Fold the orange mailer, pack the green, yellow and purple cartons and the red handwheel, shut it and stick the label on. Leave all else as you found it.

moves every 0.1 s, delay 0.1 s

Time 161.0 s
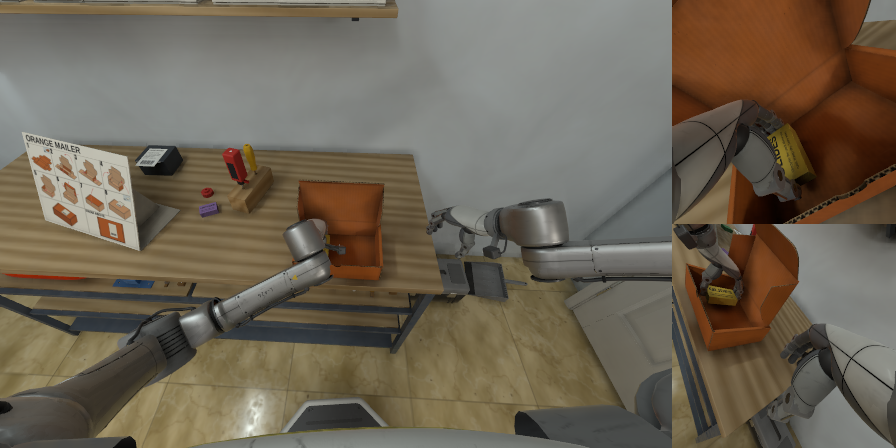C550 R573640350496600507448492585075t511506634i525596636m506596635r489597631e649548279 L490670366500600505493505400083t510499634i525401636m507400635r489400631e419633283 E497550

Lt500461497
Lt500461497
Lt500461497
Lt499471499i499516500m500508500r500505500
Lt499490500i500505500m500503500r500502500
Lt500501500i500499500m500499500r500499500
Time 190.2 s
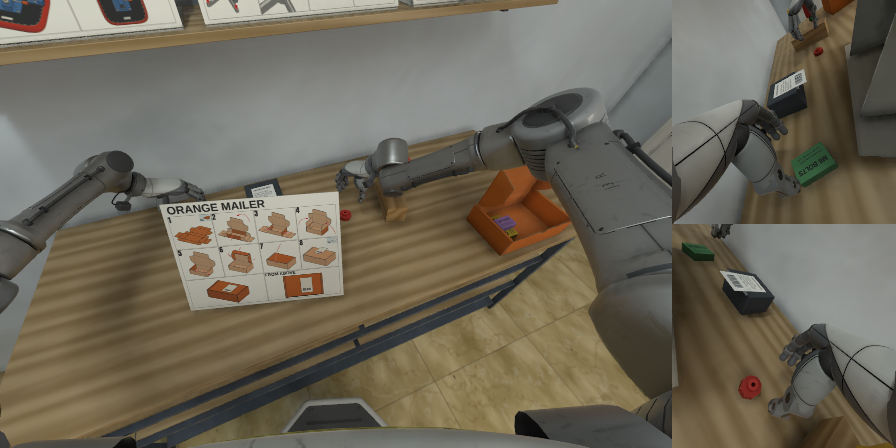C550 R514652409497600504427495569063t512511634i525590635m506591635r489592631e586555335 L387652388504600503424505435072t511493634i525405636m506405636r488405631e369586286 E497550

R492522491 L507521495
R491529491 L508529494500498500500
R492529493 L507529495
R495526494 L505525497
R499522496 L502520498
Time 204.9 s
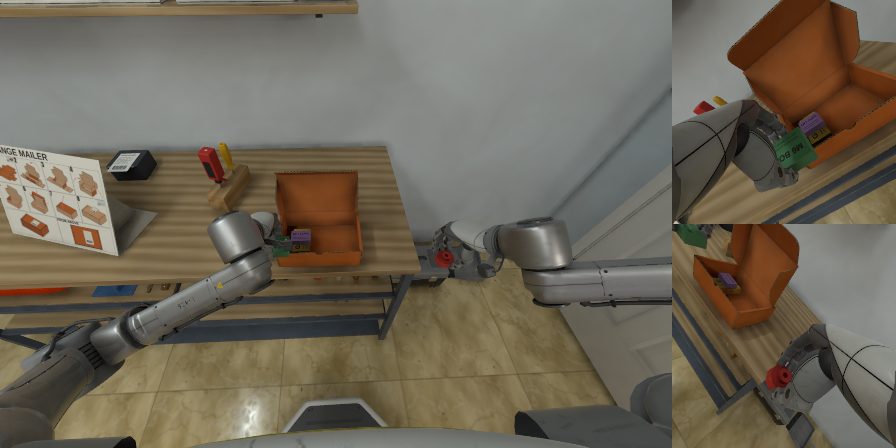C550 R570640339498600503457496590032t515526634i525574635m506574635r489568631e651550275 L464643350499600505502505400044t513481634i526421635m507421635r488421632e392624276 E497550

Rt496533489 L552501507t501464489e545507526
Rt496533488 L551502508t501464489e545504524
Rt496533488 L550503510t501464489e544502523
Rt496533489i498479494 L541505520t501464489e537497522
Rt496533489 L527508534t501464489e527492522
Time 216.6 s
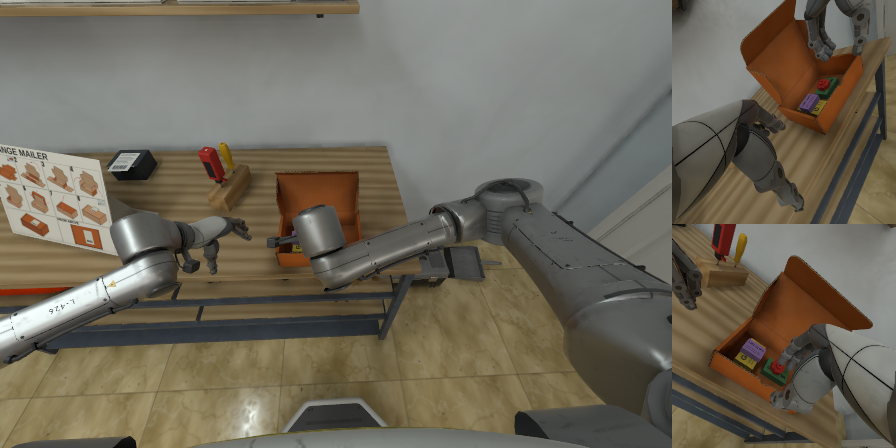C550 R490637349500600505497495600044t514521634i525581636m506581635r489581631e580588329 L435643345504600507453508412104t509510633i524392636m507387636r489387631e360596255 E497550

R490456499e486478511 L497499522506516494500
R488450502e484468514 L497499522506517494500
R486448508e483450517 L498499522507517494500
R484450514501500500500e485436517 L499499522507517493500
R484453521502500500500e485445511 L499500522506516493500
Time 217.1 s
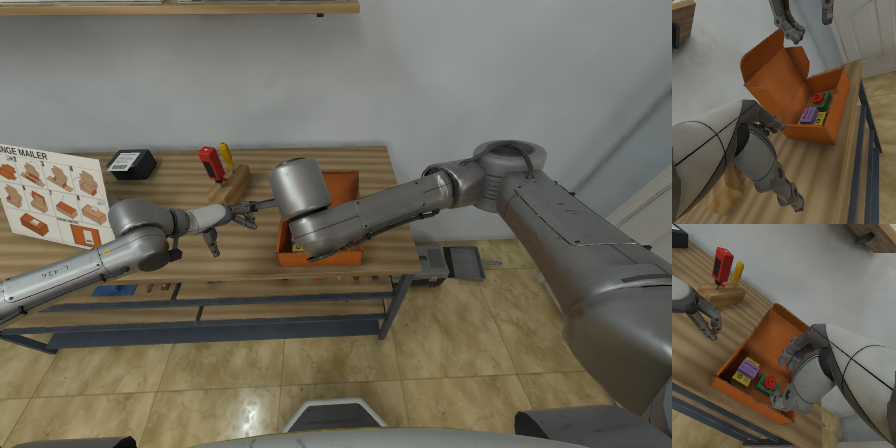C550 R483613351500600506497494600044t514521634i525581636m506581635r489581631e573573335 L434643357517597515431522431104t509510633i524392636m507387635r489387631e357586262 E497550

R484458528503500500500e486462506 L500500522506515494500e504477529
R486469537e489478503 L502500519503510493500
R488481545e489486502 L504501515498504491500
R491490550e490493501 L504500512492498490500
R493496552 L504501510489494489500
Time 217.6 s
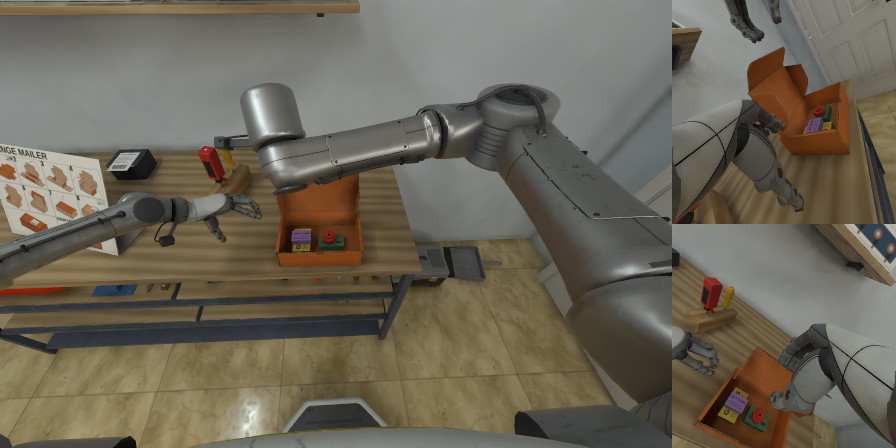C550 R475597371501600508497492600044t514521634i525581636m506581635r489581631e566553339 L436644367534593514424536445104t509510633i524392636m507387635r489387631e359579273 E497550

R494499552 L504501509488492488500
R495503550 L504503508487491488500
R496514538 L505504508487491489500
R499524523 L505504508488492489500
R501520510 L506503508488492489500
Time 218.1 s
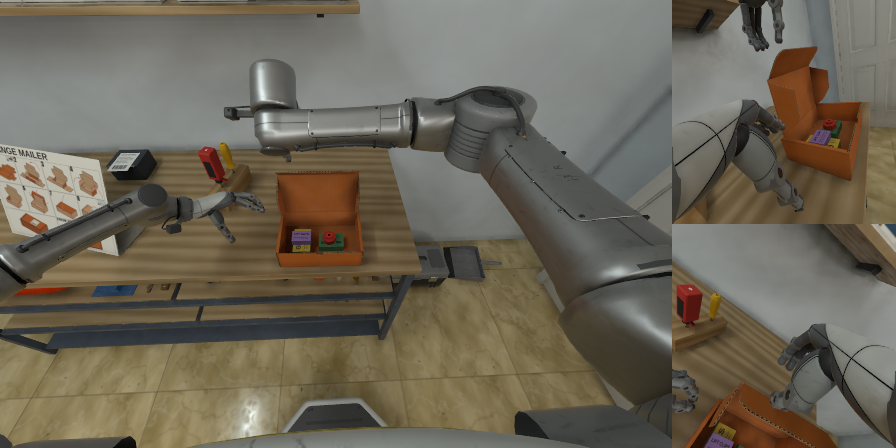C550 R471602396501600508497492600044t514521634i525581636m506581635r489581631e558556339 L438646372554584498443535425104t509510633i524392636m507387635r489387631e365588277 E497550

L507503508488492489500
L507504507488492489500
L506505507488491489500e510510509
L506505507488491489500
L506504507488492489500
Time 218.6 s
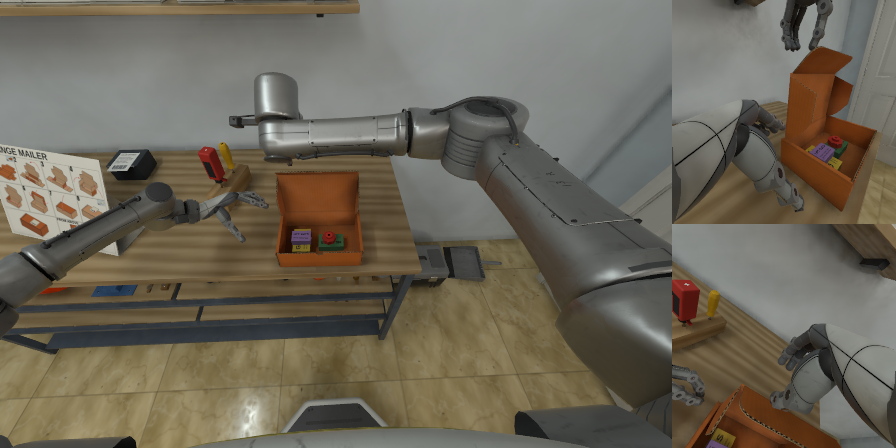C550 R471604397500600509497491600044t514521634i525581636m506581635r489581631e558557339 L442648376570571490461527412104t509510633i524392636m507387635r489387631e368592280 E497550

L506505507488492489500
L507505507488491488500
L507505506488491488500
L507505506488492489500
L507505506488492489500
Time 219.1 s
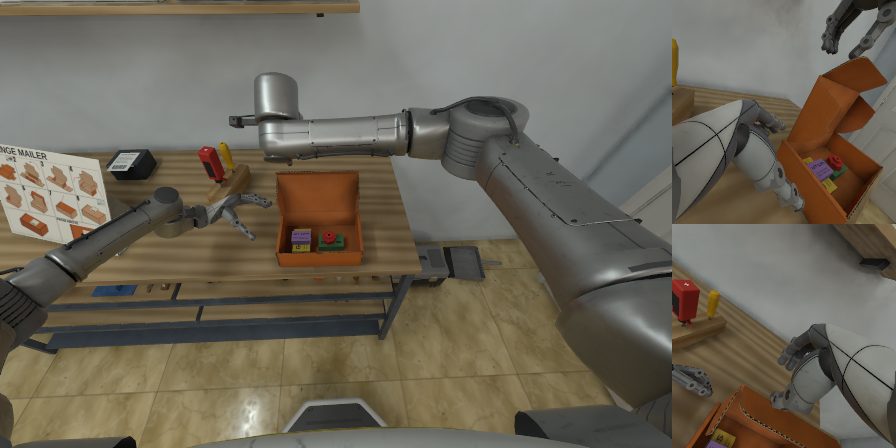C550 R471604397500600509497491600044t514521634i525581636m506581635r489581631e558557338 L445650380585551488479512403104t509510633i524392636m507387635r489387631e373598282 E497550

L507504506488492489500
L507505506488491489500
L507505506488491489500
L508505505488492489500e510506507
L507505505489492489500e511508505
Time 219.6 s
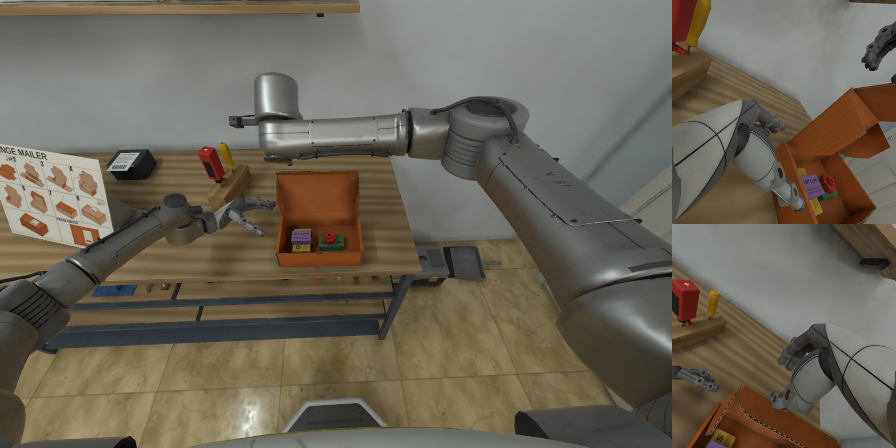C550 R471604397500600509497491600044t514521634i525581636m506581635r489581631e558557338 L449653384595529493495492400104t509510633i524392636m507387635r489387631e378603284 E497550

L505502503493495493500e508508502
Le505505502
hold
L501499499500500501500
L501499499
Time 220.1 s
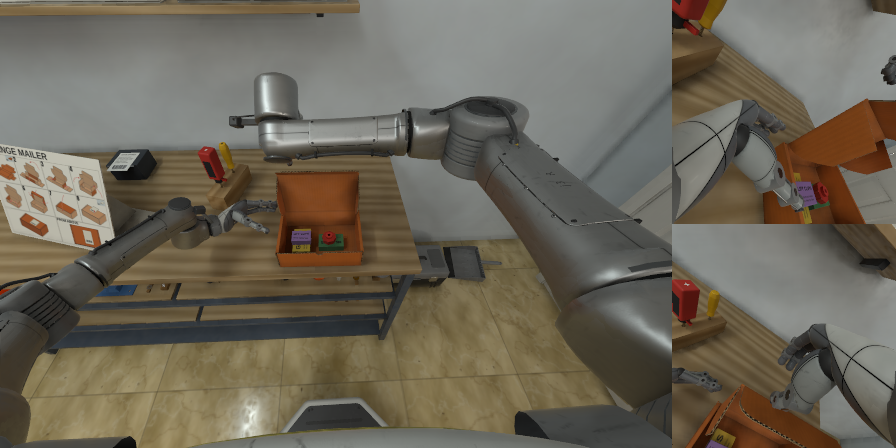C550 R471604397500600509497491600044t514521634i525581636m506581635r489581631e558557339 L451654386598521496499483401104t509510633i524392636m507387635r489387631e380605285 E497550

hold
hold
L513499498
L526500498
L533501498
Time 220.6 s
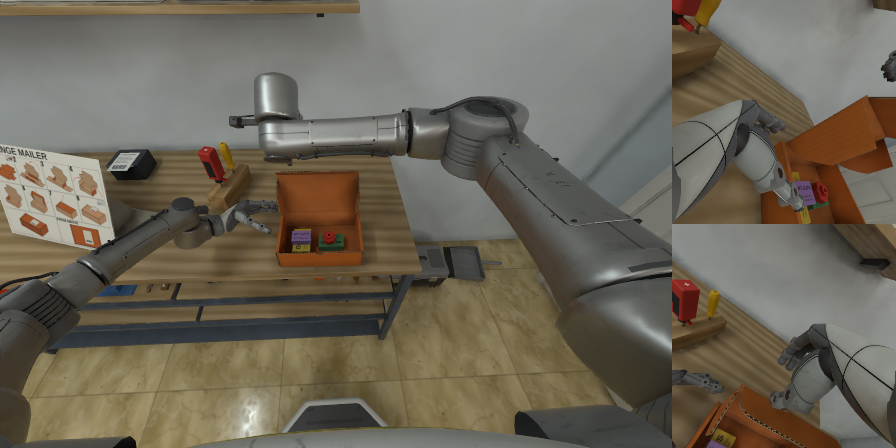C550 R471604397500600509497491600044t514521634i525581636m506581635r489581631e558557338 L454654385598521496499483401104t509510633i524392636m507387635r489387631e380605285 E497550

R502500497 L531501497
R501508489 L520503494
R501516480500499500500 L509506491
R501516472501499500500 L502509493
R502511468502499500500 L502510496
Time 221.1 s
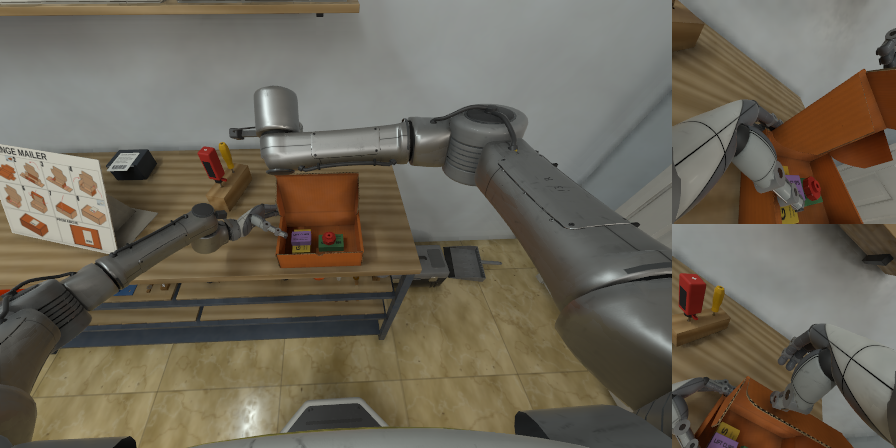C550 R471609389500600510496490599043t514522634i525581636m506581635r489581631e560562338 L464657383598521496499483401104t509510633i524392636m507387635r489387631e383608286 E497550

R503511468502500500500 L501507498i500495498
R503513469502500500500e504512498
R502517470t500498501e503511498
R502518471501500500500t499497501 Li501496499
R502520472502500500500t499496501
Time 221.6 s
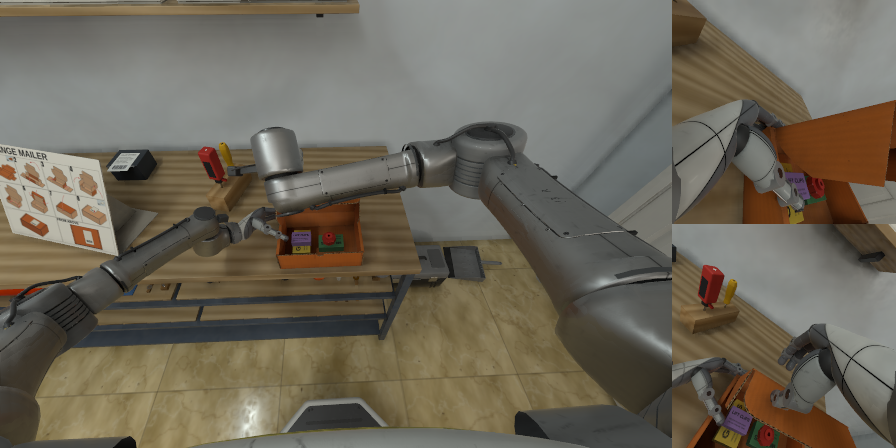C550 R472616375499599513496487599042t514523634i525581636m506581635r489581631e563567337 L464659383598521496499483401104t509510633i524391636m507387635r489387631e384609286 E497550

R502522474502500500500t499496500
R502524477502500500500
R502526480503500500500
R501528490505500500500e497517495
R501528500509500500500e496516495
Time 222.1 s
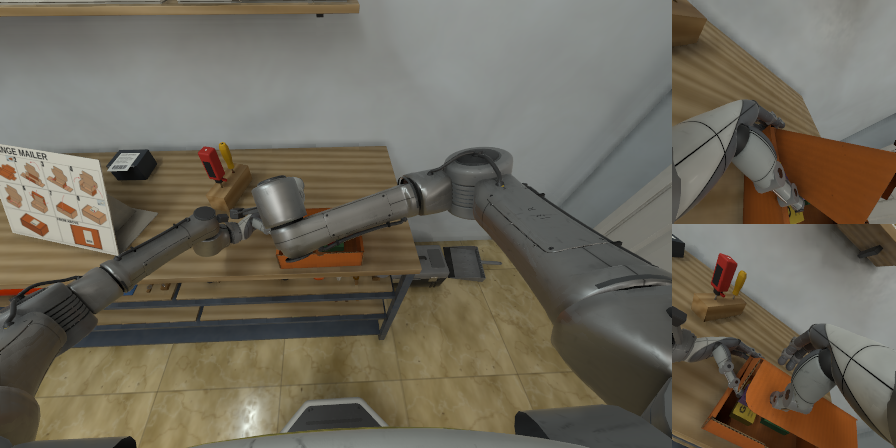C550 R472630364499598520496480598045t514520634i525581636m506581635r489581631e563578335 L464659383598521496500483401104t509510633i525388635m507387635r489387631e384609286 E497550

R501521505513500500500t500498500e495513496
R501514505517500500500t500502500i500499500r500498500 Lt500499500
R502509506519500501500t501508499i500496499m500498499r500495500
R502508506518500501500t501509499i500495499r500494500
R502505505511500501500t500507499r500496500
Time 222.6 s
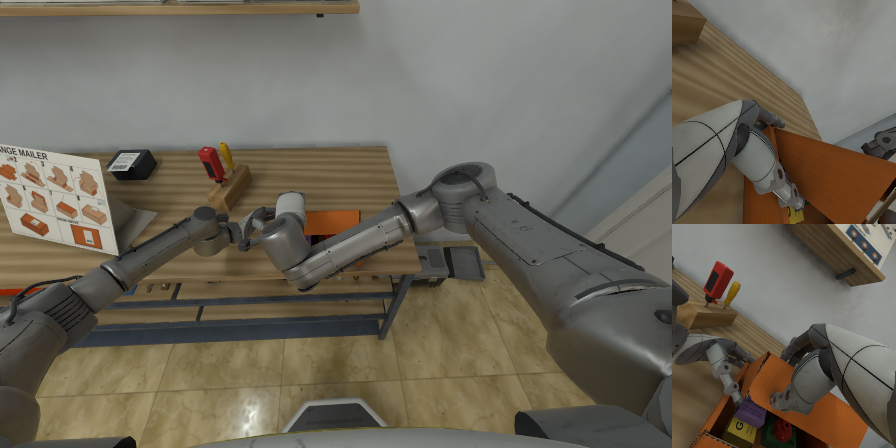C550 R472636367498590544496456590042t514521634i525579635m506580635r489578631e561583333 L464659383598521496500483401104t509509633i525388635m507387635r489387631e384609286 E497550

R501503503505500500500t500506499r500498500 Lt500500499
R501501503t500506499i500499500
Rt500506499r500498499 Lt500499500i499500500
Rt500506500 Lt500499501
Rt500506500
Rt500506500r500499500 Lt500499500
Rt500506499 L501499499
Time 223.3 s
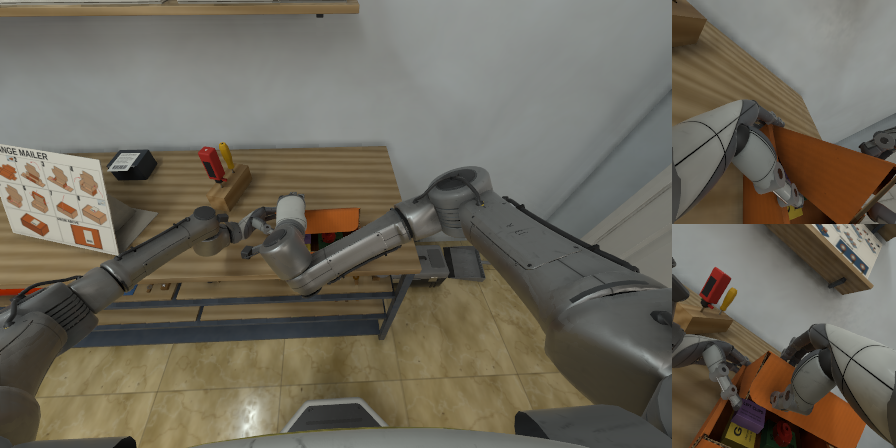C550 R472636368498587549496451587042t514521634i525578635m506579635r489577631e560585333 L464659383598521496500483401104t509508633i525387635m507387635r489386631e384609287 E497550

Rt500506499 L498495499i500502501
Rt500506499 L495491499500502500500t500499500
Rt500506500r500498499 L494491500500506500500
R502502500502500500500t500505500i500498500m500499500 L494493501500510500500r500502501
R503508496508498501500t500505500e499505498 L495495502500513500500i500499500m499501500
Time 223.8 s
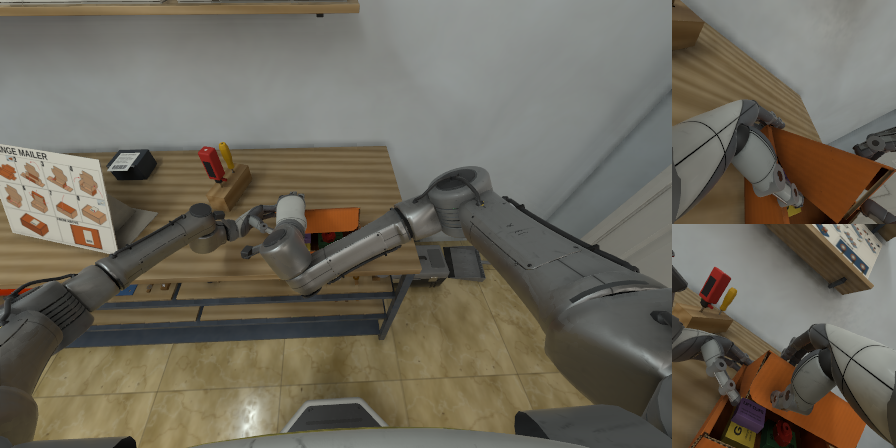C550 R472636368498587550496450587041t514522634i525578635m506579635r489578631e560586332 L462656383597521490494483402103t509506633i525388635m507386635r489385631e384608288 E497550

R504516491514496501500t500505499r500499500e497511495 L496497502500512500500t499503500m499502500r500503501
R504521489518497501500t500506499e493519491 L498498501500508500500t499504500
R503523488519498501500t500505499e489524489 L500498499m500503500
R502524488516499501500 Lr500504501
R502522490511500501500e493526486
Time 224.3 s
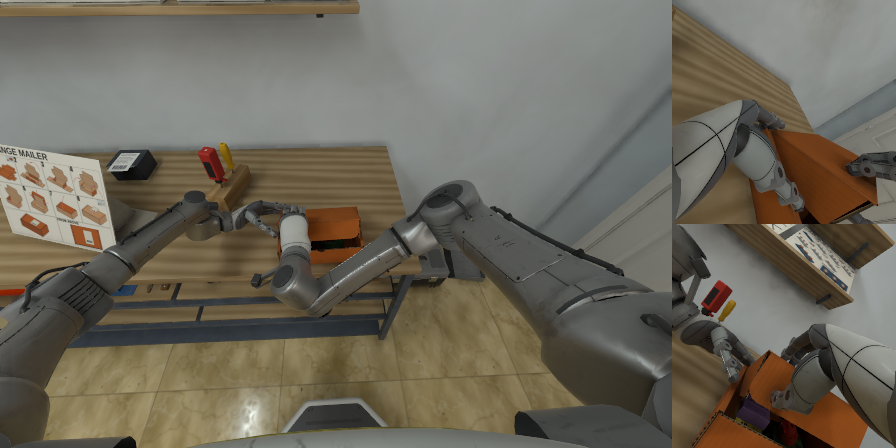C550 R473644363494573568494432573041t514522634i525578635m506579635r489578631e557593329 L460656383595521476480483404104t509510633i525389635m506386635r489385631e388607292 E497550

R502513493499500500500t500506500i499496499m500498500 Lm501504501
R501504495488500499500t500505500i500497499 Lr500504501
R501499496482500498500t500502500i500499500m500499500
R501498496481500498500t500500499i500500501m500500499
R501498496482500499500i500500501m500501500r500501500e508491505
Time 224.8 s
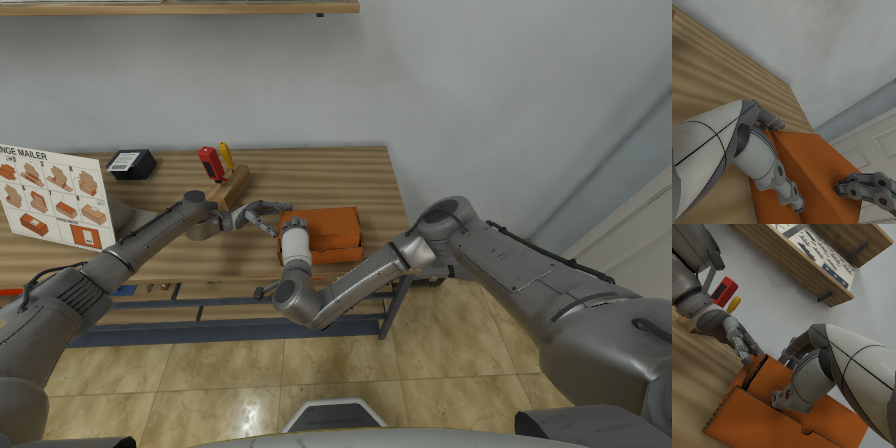C550 R473650359495580560493439579040t514523634i525579635m506579635r489577631e560597327 L460656383595521476480483404104t509510633i525389635m507388635r488388631e388607292 E497550

R501501495483500499500t500499500i500499500m500499500r500501500e507492504
R501504493485500499500t500499500i500499499m500499500e505495502
R501508491486500499500t500498500i500500499m500501500r500501500
R502511491489500499500t499495500i500505499m500504499r500505500 Lm500499500r500499500
R502513492491500499500t500498500i500503500m500501500r500503500 Lm500498500r500498500
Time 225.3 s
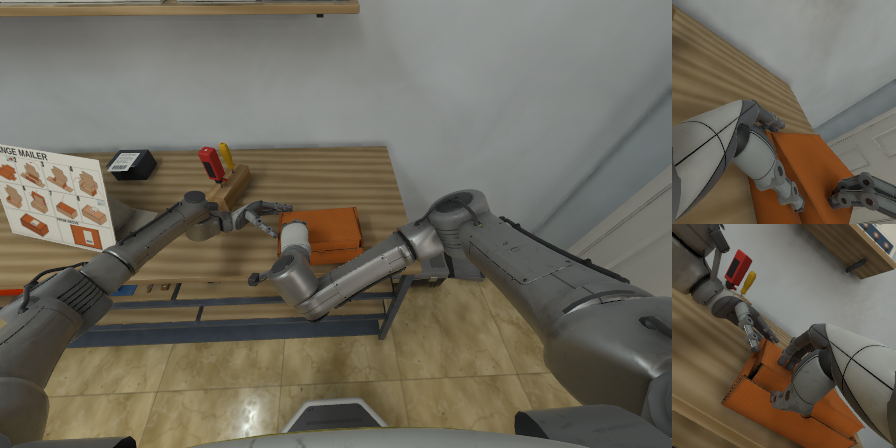C550 R473652355497593537492463592043t514522633i525579635m506581635r489578631e562595328 L460656383595521476480483404104t509510633i525389635m507389636r488389632e388607292 E497550

R502515494494500499500t499496500i500505500m500503499r500505500
R501515496496500500500t499496500i500505500m500504500r500506500 L498498500
R501510497i500504500m500504500 L486495500
R502501498t500498501m500501501e500498502 L474490500500499500500e491492499
R503489499t499497500i500504500m500503501r500504500e502491505 L467482497500495500500e477487489
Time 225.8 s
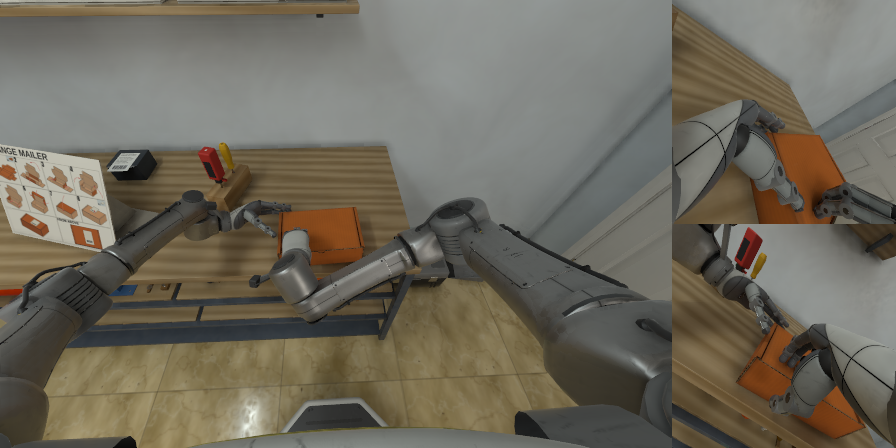C550 R473659353497596528492472596056t513516633i525587635m506588634r489587631e562598326 L457655383595521476480483404104t509510633i525389635m507388636r488387632e388607292 E497550

R506476499i500503500e506487507 L466473494500490500500e466484477
R516468493t500498500i500502500e517485507 L470470490500487500500e464482472
R528468487m500500501e526486505 L478472488501488500500e471485473
R531473488i500499500m500499500e527488503 L490482492501493500500e485493484
R526479491e522490502
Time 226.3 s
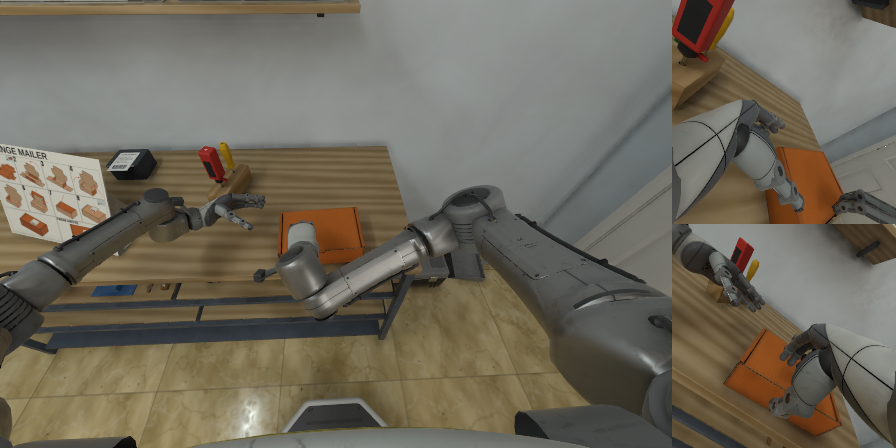C550 R482646349497596528492472596062t512512634i525590635m506590636r489590631e573591329 L441642381597522494498484401104t509510633i525389635m507387636r488387632e370597279 E497550

R515488495
L500500500500500499500
hold
hold
hold
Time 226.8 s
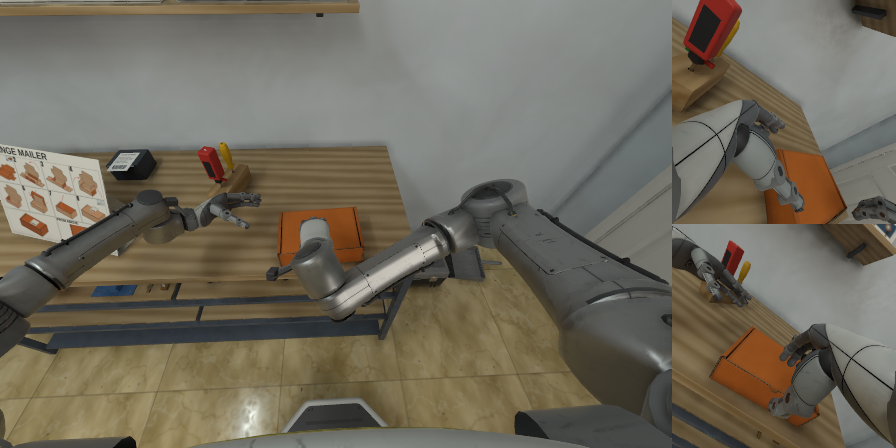C550 R487642347497596527492472596061t512512634i525589635m506589635r489590631e576590329 L440642381598521495499483401104t509510633i525389635m507387636r488387632e370597278 E497550

hold
hold
L502499499
hold
hold
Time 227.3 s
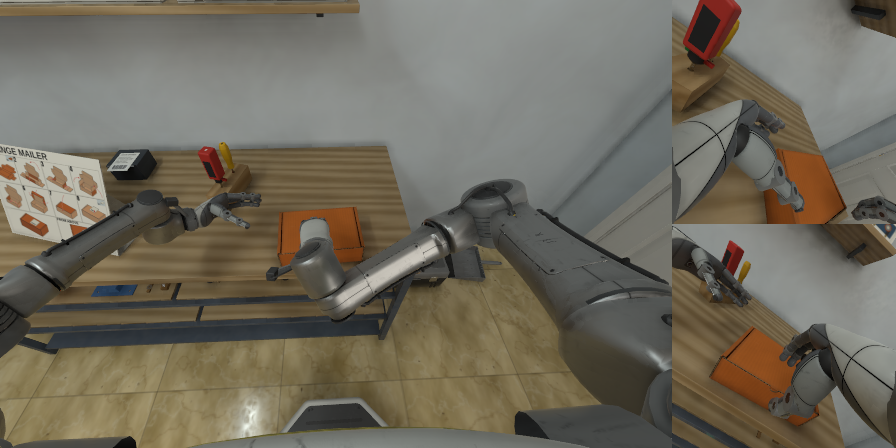C550 R487642348498596527492472596061t512512634i525589635m506589635r489590631e576590329 L440642381598521495499484401104t509510633i525389635m507387636r488387632e370597278 E497550

hold
R513495505501498500500t501504500i500496500m500497500r500497500 L500495483t501495500i500502500m500503499r500503499
R526491511502496500500t501507500i500493500m500493500r500493500 L499492467t501491501i500505500m500507500r500507499
R536488515503495501500t502510500i500490500m500490500r500490500e544478498 L497491459501501502500t502490501i500508500m500509500r500509500
R541486517503494501500t502511500i500489500m500489500r500489500e550472495 L496492461502503503500t502490500i500505498m500510500r500510500
R543486520503493501500t500503500i500498500m500499500r500494500e552471490 L496494473505506507500t502490500i500503498m500511500r500510500
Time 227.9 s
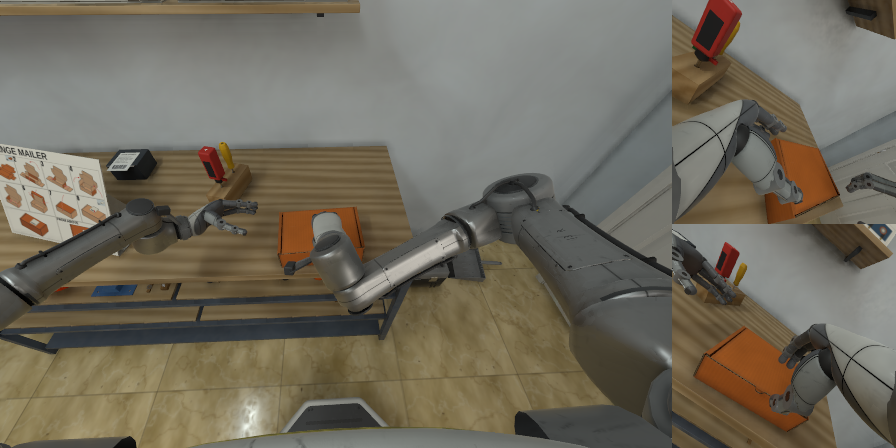C550 R498638353495595530486469594044t514521634i525581635m506581635r489582631e593581328 L439639368597523495498484401087t510500634i524398637m507396636r488395631e361592267 E497550

R543487520503494501500t501513498i499493499m500497499r500495500e551475485 L497496486508509510500t502490500i500504499m500511500r500511500
R543487520504494501500t500499500i500498500m500497500r500498500e549474482 L499498492509511512500t502490500i500507500m500511500r500510500
R543486520504494501500t500501500i500497500e547473479 L499498492509511513500t502490500i500510500m500511500r500511500
R543486519503493501500t500507499i500496500m500498500e545474475 L499496491509510513500t502490500i500510500m500511500r500511500
R542486518503493501500t500499500i500500501m500499500e541477473 L499496491509510512500t501491500i500510500m500511500r500511500
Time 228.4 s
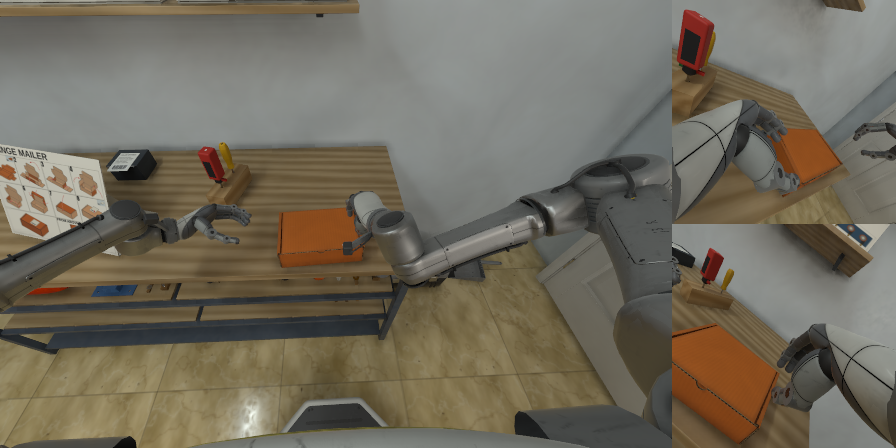C550 R519631364490593535475463590032t515527634i525574635m506575635r489576631e618567318 L437639360589543484484497401057t513484634i524409635m507414635r488413631e358586266 E497550

R537487516503494501500t500502500i500499500m500498500e534480475 L499497491509510512500t501491500i500510500m500510500r500511500
R531490514503496501500t499496501i500502500m500500501e524485480 L498498492509510513500t501493500i500511500m500505500r500505500
R518494508e514492488 L498498492509510513500t500498500i500507500m500504500r500504500
R507498502500499501500m500501500e504497496 L499498491509510513500t500498500i500505500
L498498491510510513500i500501500
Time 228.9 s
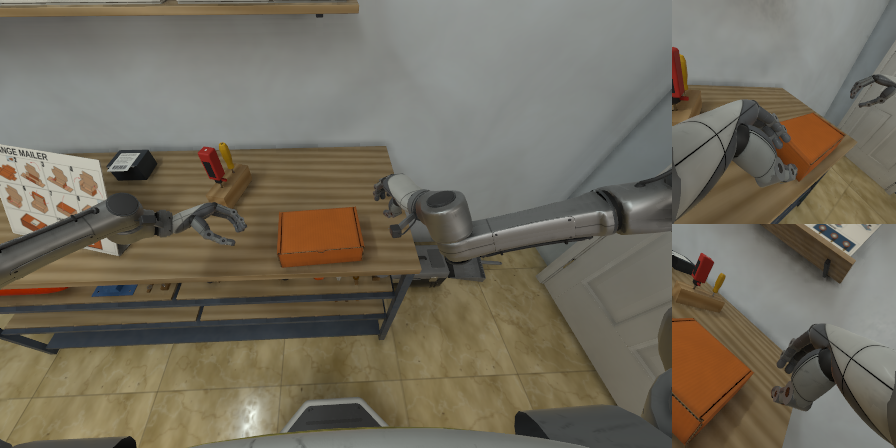C550 R534626371486591538469459586031t515528634i525574635m506575636r489576631e629560309 L435639356573565479466507406034t515474634i524423635m507425636r489425631e356578267 E497550

R500499499 L498498491509510512500t501490498i500505499m500503499
L498498490509510512500t500500499i500501500m500501500
L499498490509510513500t500501500i500501500m500499500
L499498491509510513500t499504501m500499500e498485504
L499498491509510513500
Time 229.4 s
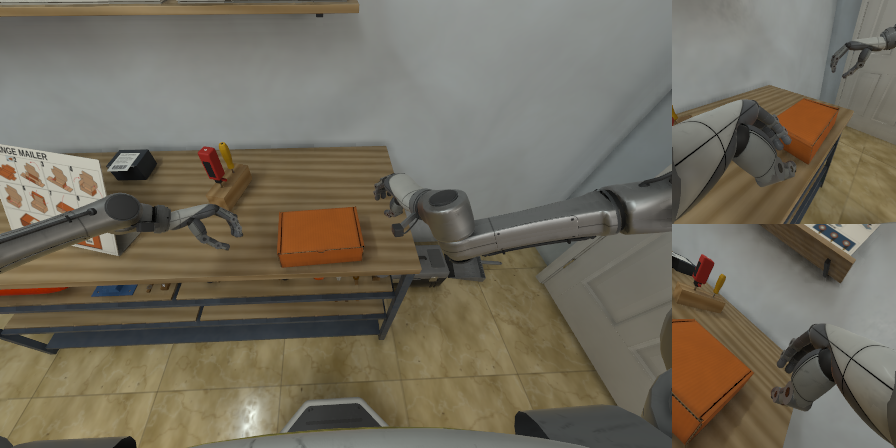C550 R534626372486591538469460586031t515527634i525574635m506575635r489576631e630560309 L433639351551584480447512416029t515472633i524426635m507427635r489426631e354571268 E497550

L499498490509511513500
L499499489509510512500
L499499489509510512500
L499499490509510513500
L500500490509510513500
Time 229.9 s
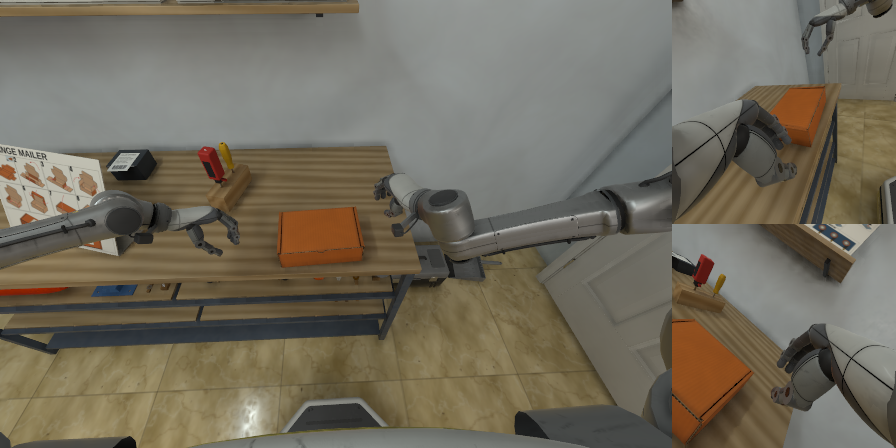C550 R534626372486591538469460586031t515527634i525574635m506575635r489576631e630560309 L431639347527596488429511430030t515473634i524426635m507427635r488426631e353565267 E497550

L499500490510510512500
L499500489510510512500
L499500490508509512500
L500499493505506508500
hold
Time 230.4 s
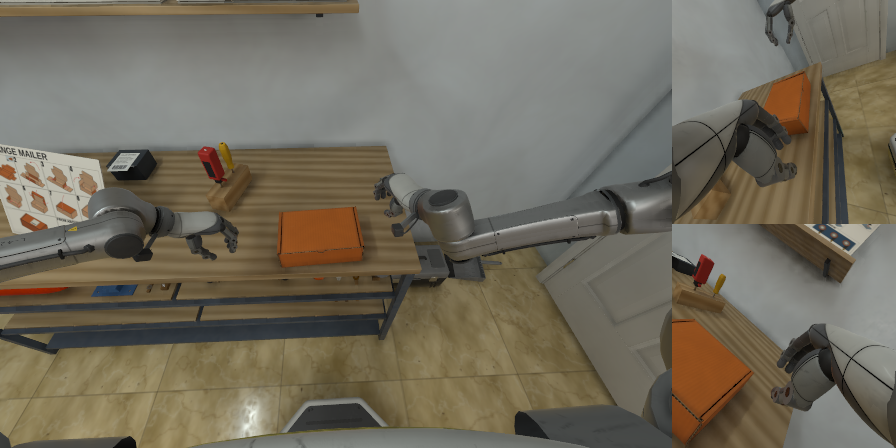C550 R534626372486591538469460586031t515527634i525574635m506575635r489576631e629560309 L429640343505600501417505444030t515473634i524426635m507427635r488426631e352564265 E497550

hold
L500500499
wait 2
R500499499
L499500499
R500499499
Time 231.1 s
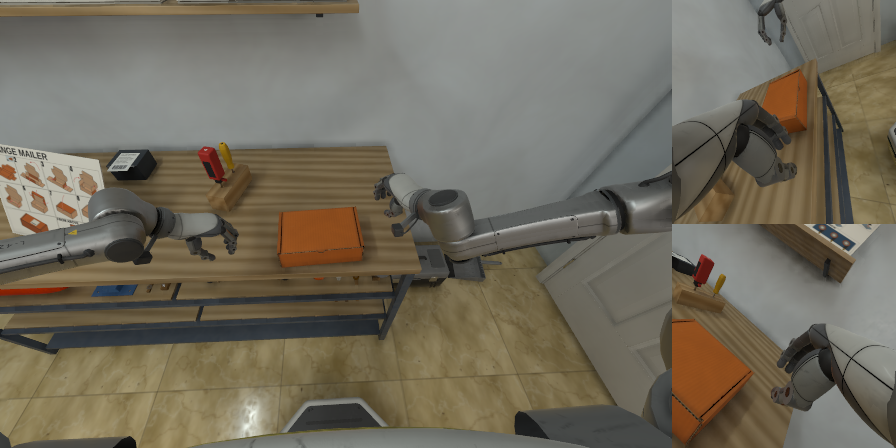C550 R534626372486592538469460586031t515527634i525574635m506575635r489576631e629560309 L429640343503600502416503446030t515473634i524426635m507427635r489426631e352564265 E497550

hold
hold
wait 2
R502501501500500499500
R503504503499500497500e500505500
R505507505497499495500e500508499
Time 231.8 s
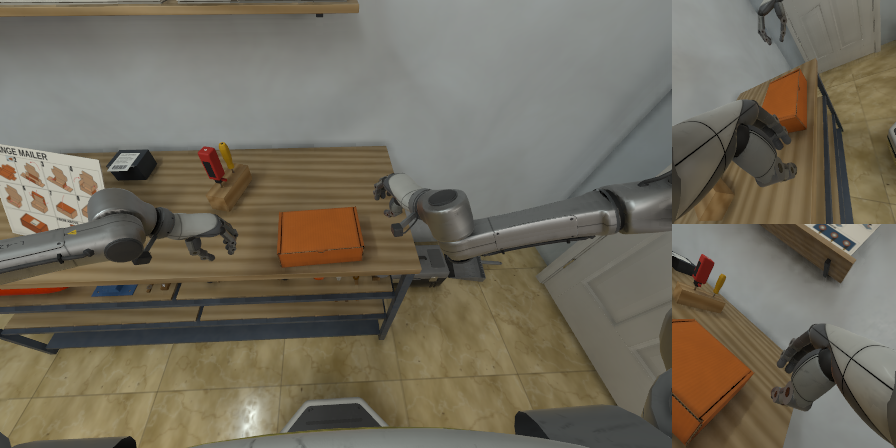C550 R534627372487592538468460586031t515527634i525574635m506575635r489576631e629560309 L429640343503600502416503446030t515473634i524426635m507427635r488426631e352564265 E497550

R508510507495498494500e500510498
R511512509494498493500e501515496
R513515510493497492500e501519495
R514516510492495493500e500519495
R515516510491493494500e501520493
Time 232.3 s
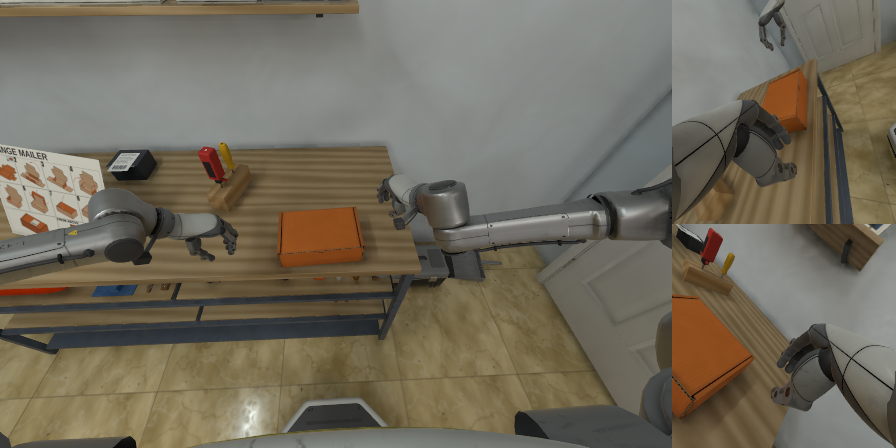C550 R540634377498596527460475588031t515527634i525574635m506575635r489576631e630568307 L429640343503600502416503446030t515473634i524426635m507427635r488426631e352564265 E497550

R516516509491492495500e502522491
R516515507491490497500e502523490
R516515506491489500500e502525488
R517513506493488503500e503525485
R518510506496488506500e503526483
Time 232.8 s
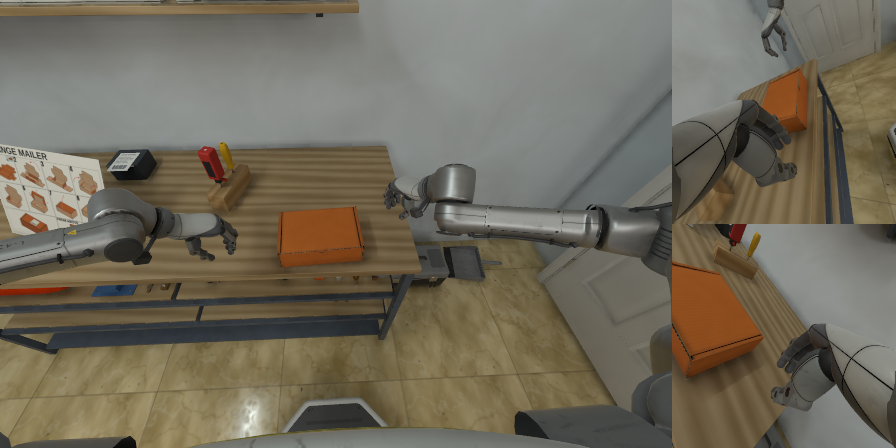C550 R548643381499600509444492582031t515527634i525574635m506575635r489576631e632580300 L429640343503600502416503446030t515473634i524426635m507427635r488426631e352564265 E497550

R518507506499488509500e503525482
R519504507502489511500e503524481
R521501508506492513500e503522481
R523499508509494513500e503521480
R525496509511496512500e503520480
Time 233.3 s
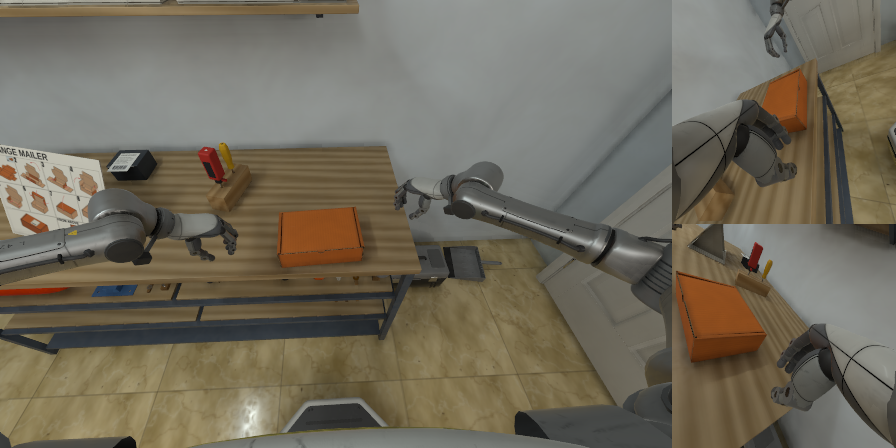C550 R556646384481598509432480571032t515527634i525574635m506575635r489576631e634590292 L429640343503600502416503446030t515473634i524426635m507427635r488426631e352564265 E497550

R526494509512499512500e502518481
R528493509513501511500e502516482
R529492509513503508500e501513483
R529493508512505507500e501512485
R527493506511505505500e501510487
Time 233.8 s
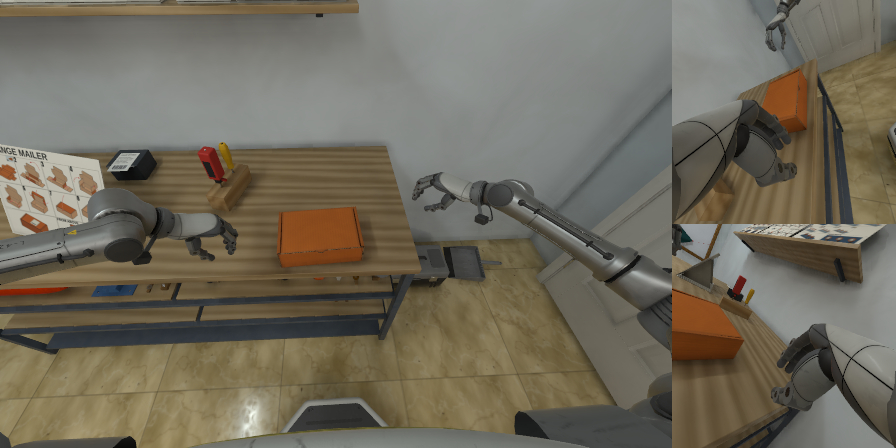C550 R569643391461588529438452562032t515527634i525574635m506575635r489576631e636598281 L428640343503600502416503446030t515473634i524426635m507427635r489426631e352564265 E497550

R523494504509505504500e500508490
R518495503506504503500e499506493
R512497502504503502500e499504496
R506498501
R502498499501501500500
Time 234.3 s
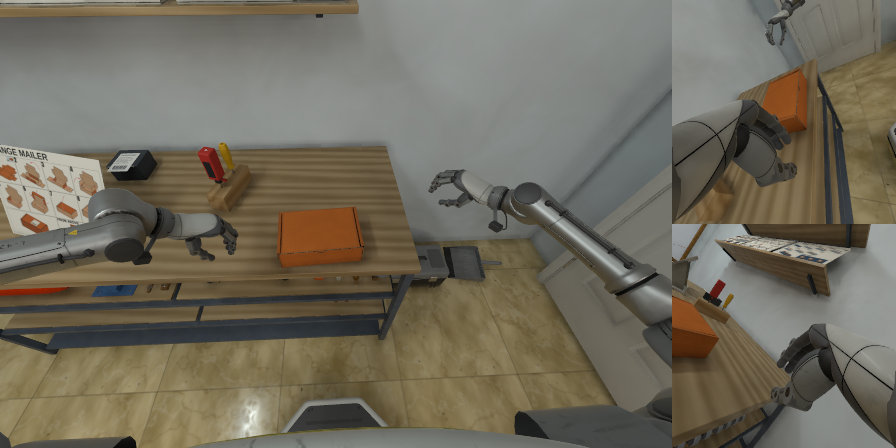C550 R581640394458579545447439559032t515527634i525574635m506575635r489576631e637602274 L428640343503600502416503446030t515473634i524426635m507427635r488426631e352564265 E497550

R500499499
hold
hold
B500501500
B500504500
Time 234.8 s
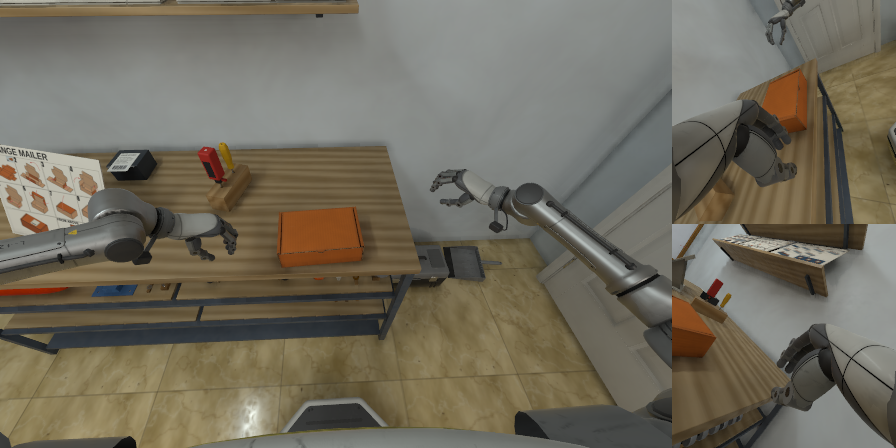C550 R581640394459579545447438559032t515527634i525574635m506575635r489576631e637602274 L428640343503600502416503446030t515473634i524426635m507427635r488426631e351564265 E497550

B501509501
B501515501
B501522502
B502528502
B502532502
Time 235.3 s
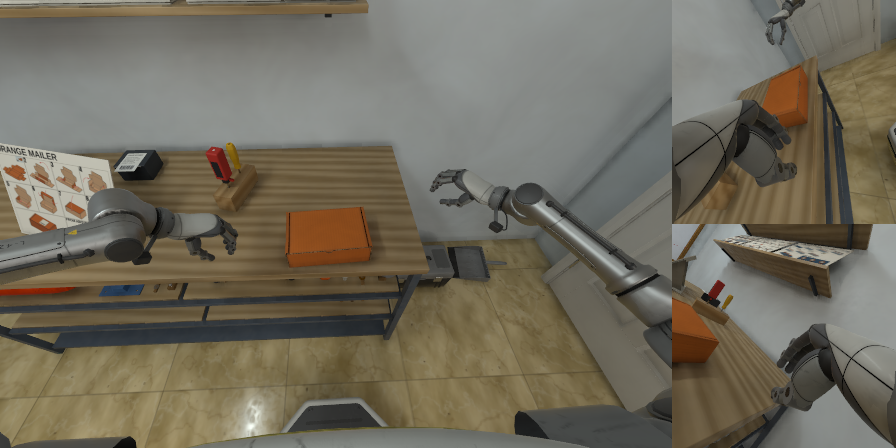C550 R581640394458579545447438559032t515527634i525574635m506575635r489576631e637602274 L428640343502600502416503446030t515473634i524426635m507427635r489426631e352564265 E497550

B502537502
B503543503
B503548504
B503552504
B504556504
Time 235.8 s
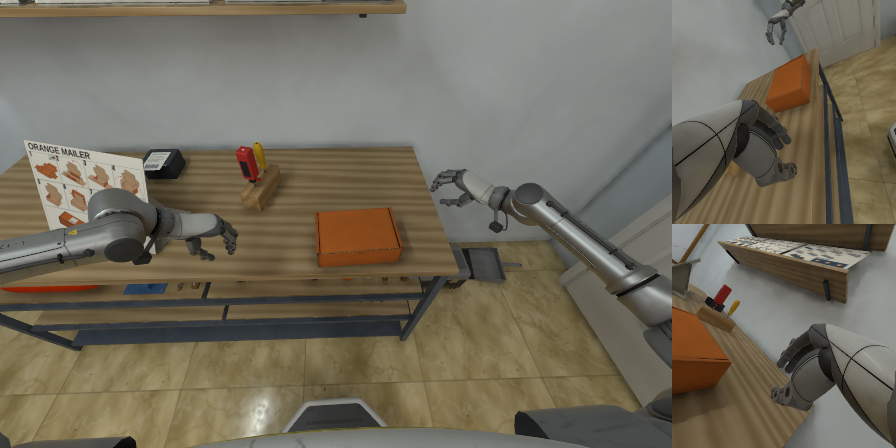C550 R581640394458579545447438559032t515527634i525574635m506575635r489576631e636602274 L428640343503600502416503446030t515473634i524426635m507427635r488426631e351564265 E497550

L499499498 B504560504
B504563505
B504566505
B504569505
B504571505
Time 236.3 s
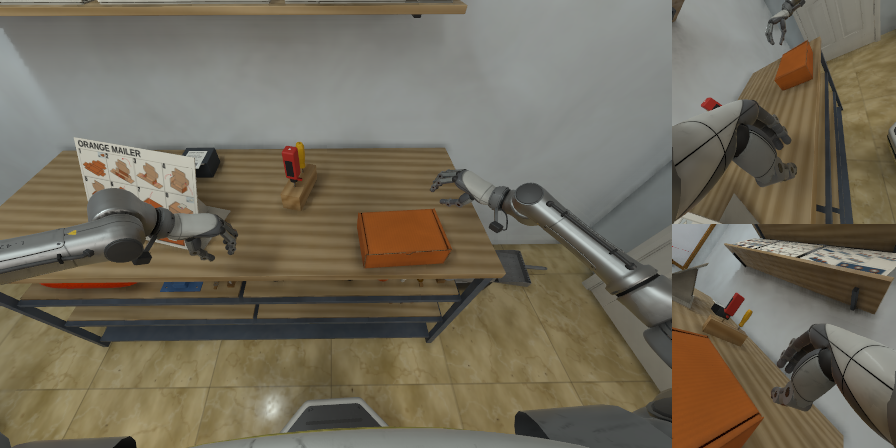C550 R581640394458579545447438559032t515527634i525574635m506575635r489576631e636602274 L428640342503600502416503446030t515473634i524426635m507427635r488426631e351564265 E497550

B505573506
B505574506
B505575505
B504576505
B504576505
